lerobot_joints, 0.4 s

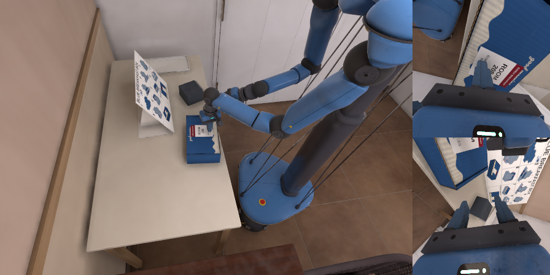R joints -34 -22 114 -43 -52 134, 443 -112 160, 83 -8 -56, 56 14 82, 58. L joints -26 15 82 0 -97 -41, 483 18 98, 0 0 -100, 92 39 0, 0. Torso joints 776. Base. Camera 463 744 1002, 3 -59 -80, -100 -8 3
{"right_j1.pos": -34.3, "right_j2.pos": -22.0, "right_j3.pos": 114.1, "right_j4.pos": -42.7, "right_j5.pos": -52.1, "right_j6.pos": 133.6, "right_grip.pos": 62, "left_j1.pos": -26.2, "left_j2.pos": 14.9, "left_j3.pos": 82.0, "left_j4.pos": -0.1, "left_j5.pos": -96.9, "left_j6.pos": -40.9, "left_grip.pos": 0, "t1.pos": 775.5, "forward.pos": 0.0, "left.pos": 0.0, "turn_left.pos": 0.0}

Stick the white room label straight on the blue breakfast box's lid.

{"right_j1.pos": -13.0, "right_j2.pos": -26.4, "right_j3.pos": 119.3, "right_j4.pos": -20.8, "right_j5.pos": -39.4, "right_j6.pos": 104.0, "right_grip.pos": 74, "left_j1.pos": -26.1, "left_j2.pos": 15.0, "left_j3.pos": 80.2, "left_j4.pos": 0.0, "left_j5.pos": -95.3, "left_j6.pos": -41.0, "left_grip.pos": 0, "t1.pos": 775.4, "forward.pos": 0.0, "left.pos": 0.0, "turn_left.pos": 0.0}
